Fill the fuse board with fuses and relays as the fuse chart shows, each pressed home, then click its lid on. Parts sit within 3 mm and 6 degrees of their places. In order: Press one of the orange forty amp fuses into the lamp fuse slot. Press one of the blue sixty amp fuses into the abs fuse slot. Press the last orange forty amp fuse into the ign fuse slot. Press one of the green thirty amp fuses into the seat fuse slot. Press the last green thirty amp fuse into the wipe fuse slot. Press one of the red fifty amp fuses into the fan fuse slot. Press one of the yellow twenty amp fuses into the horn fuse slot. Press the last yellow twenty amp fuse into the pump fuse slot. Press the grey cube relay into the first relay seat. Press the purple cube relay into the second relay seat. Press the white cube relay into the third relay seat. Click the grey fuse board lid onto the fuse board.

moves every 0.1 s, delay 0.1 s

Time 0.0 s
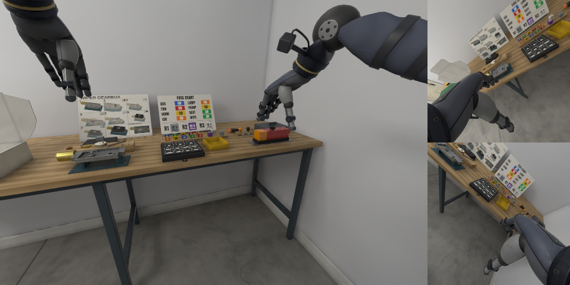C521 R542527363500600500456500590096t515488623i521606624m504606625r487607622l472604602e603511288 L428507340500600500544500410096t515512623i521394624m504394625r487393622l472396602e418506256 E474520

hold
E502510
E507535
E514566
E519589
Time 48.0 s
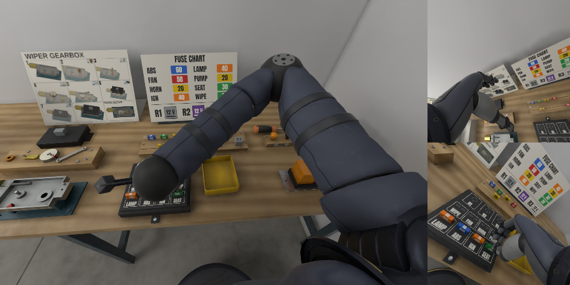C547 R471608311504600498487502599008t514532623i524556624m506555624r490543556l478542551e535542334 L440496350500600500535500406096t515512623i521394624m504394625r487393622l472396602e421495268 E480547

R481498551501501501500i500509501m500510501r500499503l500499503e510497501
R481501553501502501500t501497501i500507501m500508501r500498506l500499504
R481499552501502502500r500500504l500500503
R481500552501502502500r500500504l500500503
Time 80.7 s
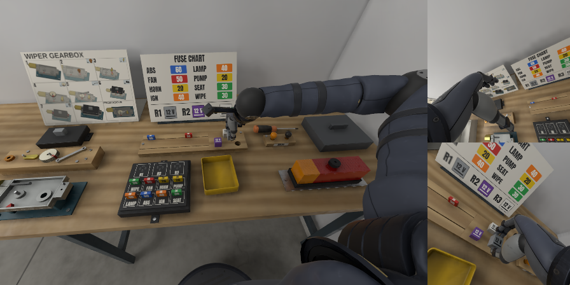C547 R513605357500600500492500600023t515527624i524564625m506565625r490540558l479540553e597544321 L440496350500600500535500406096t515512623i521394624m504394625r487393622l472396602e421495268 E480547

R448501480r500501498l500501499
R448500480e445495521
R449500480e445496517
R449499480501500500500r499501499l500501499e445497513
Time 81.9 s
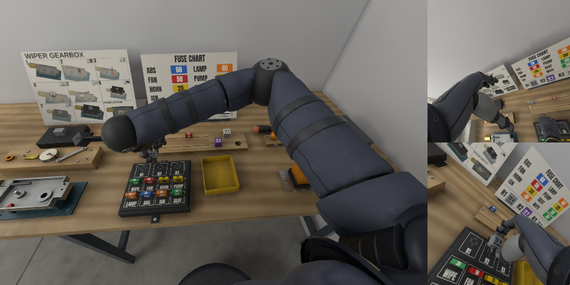C547 R448605332500600500492500600023t515527624i524564625m506565625r489542556l478542551e529543332 L440496350500600500535500406096t515512623i521394624m504394625r487393622l472396602e421495267 E480547

R480510492e478505492
R491509496
R497505499
hold
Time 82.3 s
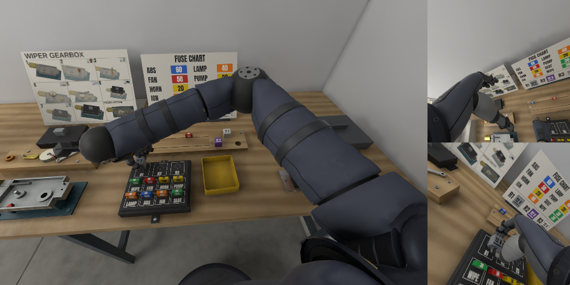C547 R440609329500600500492500600023t515527624i524564625m506565625r489542556l478542551e518546328 L440496350500600500535500406096t515512623i521394624m504394625r487393622l472396602e421495267 E480547

hold
hold
R501501501500501501500
R501503501499502502500
R500505501
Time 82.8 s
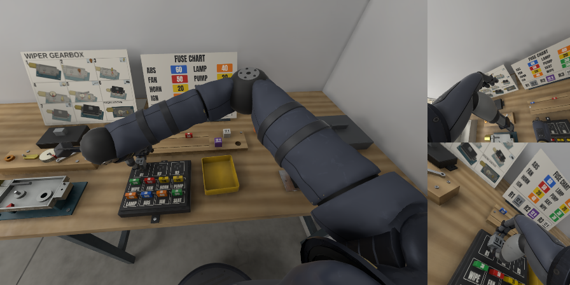C547 R440610329499600500493500600023t515527624i524564625m506565625r489542556l478542551e518546329 L440496350500600500535500406096t515512623i521394624m504394625r487393622l472396602e421495267 E480547

R500505500
R500505500
R500505500
R500505500
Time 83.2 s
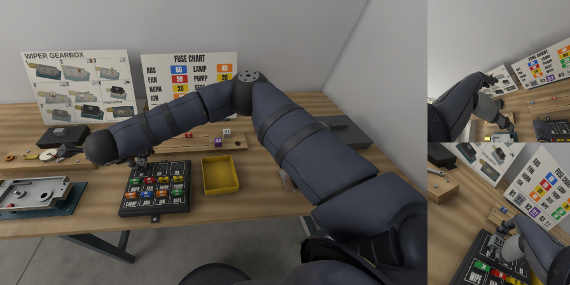C547 R440611329498600500494500600023t515527624i523564625m506564625r489542556l478542551e518548329 L440496350500600500535500406096t515512623i521394624m504394625r487393622l472396602e421495268 E480547

hold
hold
hold
Rt503523493i499488496m500489496r500501500
R500504500t505538483i497480492m499482491r500501501l501499501
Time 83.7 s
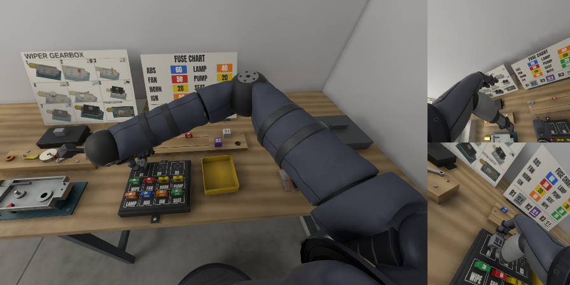C547 R440612329498600500494500600023t515527624i523564625m506564625r490542556l478542551e518548329 L440496350500600500535500406096t515512623i521394624m504394625r487393622l472396602e421495268 E480547

R500508500t507548474i496474489m499476488
R500513500t507549473m499476488
R501517500i496474489m500476488r500500499l500501500
R501520500l500501499
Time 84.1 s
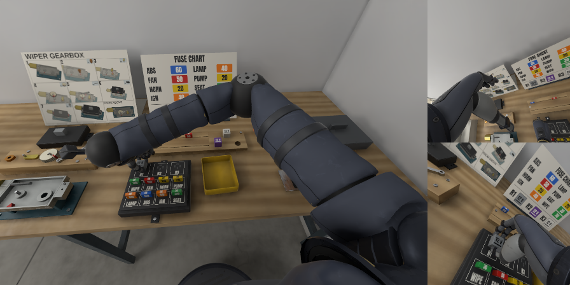C547 R440613330498600500494500600021t515527624i525563625m503563624r490543557l478541552e518549329 L440496350500600500535500406096t515512623i521394624m504394625r487393622l472396602e421495268 E480547

R500517500t507549472
hold
hold
R499508500t504539483i494481493m498482492
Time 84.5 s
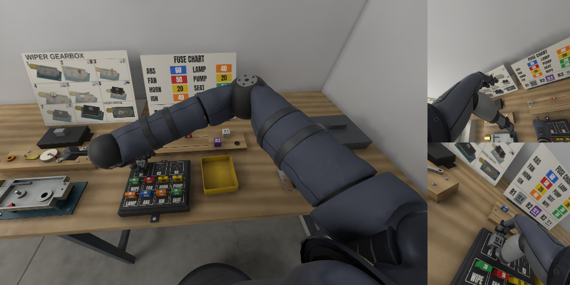C547 R440614330497600501494499600021t516527624i527563625m507564624r490543556l478542551e517550330 L440496350500600500535500406096t515512623i521394624m504394625r487393622l472396602e420495268 E480547

R499499500t501514496i498493498m499493498
R499492500t500499500i501500500m501500500e499490499
R502484501t501498500i502502500m501502500e502487500
R511478504501500500500t500498500i501503500m501503500
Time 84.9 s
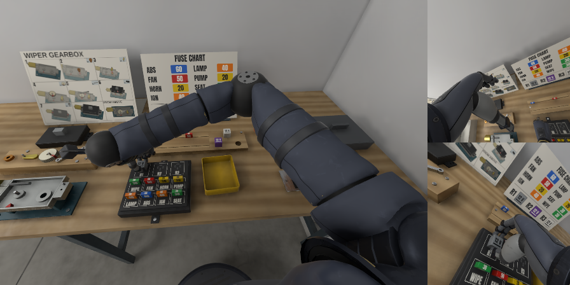C547 R440612329498600499494501600025t515524624i526564625m507564625r490543556l478542551e519548328 L440497350500600500535500406096t515512623i521394624m504394625r487393622l472396602e421495267 E480547

R524481510t500498500i501504500m500504500
R536490517t500492500i499511500m500510500r500500503l500498504
R544497522i498510500r500499504l500499503e545495512
R548500523500501499500t500495500r500498507l501498506e549495510
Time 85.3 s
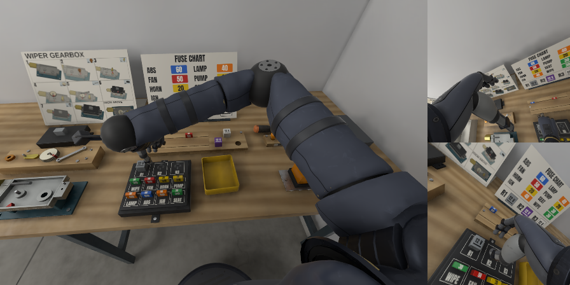C547 R452605335498600500494500600037t516520624i526572625m507572625r490543558l478541553e528544332 L440496350500600500535500406096t515512623i521394624m504394625r487393622l472396602e421495268 E480547

R549500522t499499500i498502500r500499504l501500503e551497507
R548500522500502499500m499501500r500501503l500500503e551499504
R548500522r500500502l500500502e549498500
R548501522r500500502e551499497
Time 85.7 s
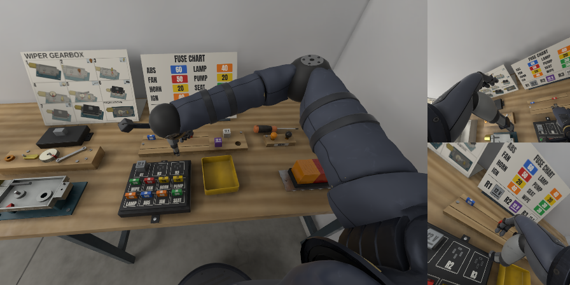C547 R472606344499600500496500600044t515517624i524576625m506576625r490542563l478540557e549543335 L440496350500600500535500406096t515512623i521394624m504394625r487393622l472396602e421495268 E480547

R548501522500501499500e551500494
R547502522r500499501l501500501e548502491
R545503521500501500500r500499501e545501488
R539506518
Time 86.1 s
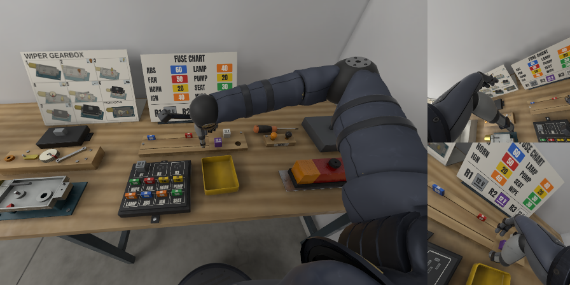C547 R493606354500600500497500600044t515517624i524576625m506576625r490541565l479540559e571543333 L440496350500600500535500406096t515512623i521394624m504394625r487393622l472396602e421495267 E480547

R530509514r500500501l500499501
R518511509r500500501
R508510504
R502506501
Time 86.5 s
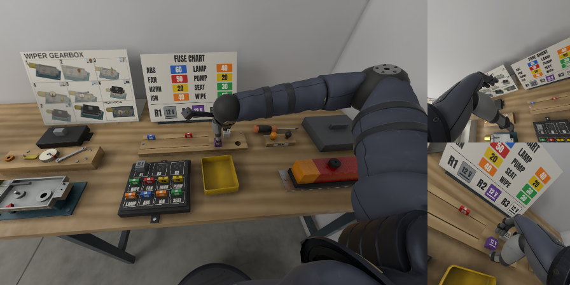C547 R504610359499600500497500600044t515517624i524576625m506576625r490540566l478539560e584545328 L440496350500600500535500406096t515512623i521394624m504394625r487393622l472396602e421495267 E480547

hold
hold
hold
R500506500500496500500t500505500i500495500m500496500
R500512501500493499500
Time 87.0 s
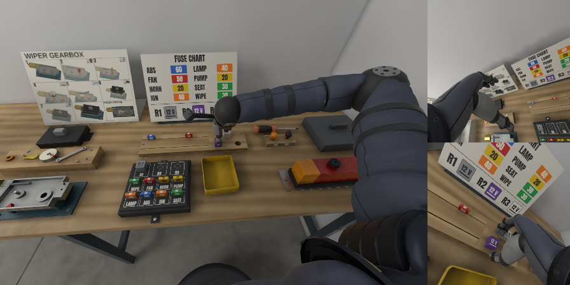C547 R504611359500600500497500600044t515517624i524576625m506576625r490540566l478539560e585546328 L440496350500600500535500406096t515512623i521394624m504394625r487393622l472396602e421495267 E480547

R500514501500495499500i500495500m500496500
R500512500t500504500i500495500m500496500
R500507500i500495500m500496500
Rt500504500i500495500m500496500
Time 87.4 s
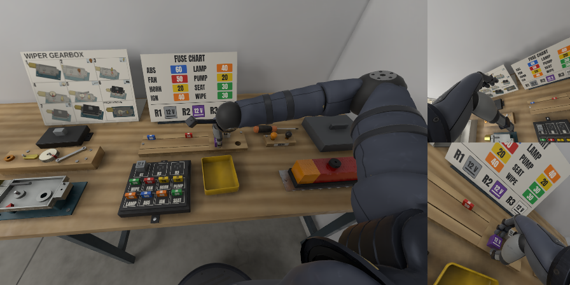C547 R504616360500600500491500600034t515522624i524570625m506571625r490540566l478539560e585548328 L440496350500600500535500406096t515512623i521394624m504394625r487393622l472396602e421495267 E480547

Rt500504500i500495500m500496500
R500500499t500504500i500495500m500496500
Rt500499500i499500500m500496500
Rt500501500i499498500m501500500
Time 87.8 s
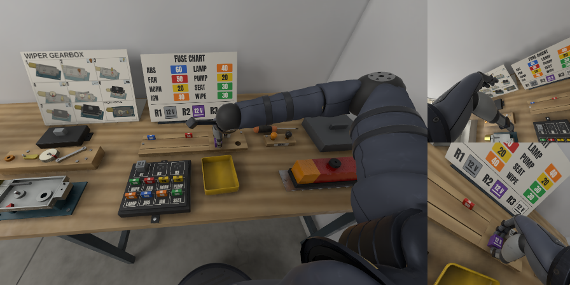C547 R504617360500600500491500600026t515525624i524565626m506567625r490540566l478539560e585549328 L440496350500600500535500406096t515512623i521394624m504394625r487393622l472396602e421495267 E480547

Rt501509498i499495499m500497499r500500499l501500499
R500499499t502516496i499491498m500495498r500500497l501500497
R500495499t502520495i499490497m499492497
R499489499t502518495r500500497l501500497
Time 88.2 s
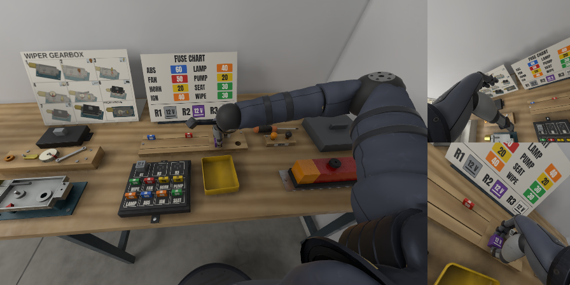C547 R504617360500600500491500600024t515527624i524565626m506566625r490540565l479539559e585549328 L440496350500600500535500406096t515512623i521394624m504394625r487393622l472396602e421495267 E480547

R496481498i499488497m500491497r500500497l501501497
R491475495e495485501
R477481486r500500497l500500498e481486507
R464491478t502518495r500500497l500500498e465494513
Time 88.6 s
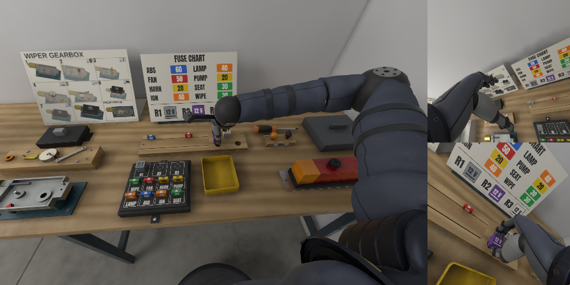C547 R502609358500600500491500600023t515527624i524564626m507565625r490540561l479540555e584545328 L440496350500600500535500406096t515512623i521394624m504394625r487393622l472396602e421495267 E480547

R455497474e455498515
R452500473r500501497l500501498e450499513
R452501472500501500500e445498509
R453500472e444498505
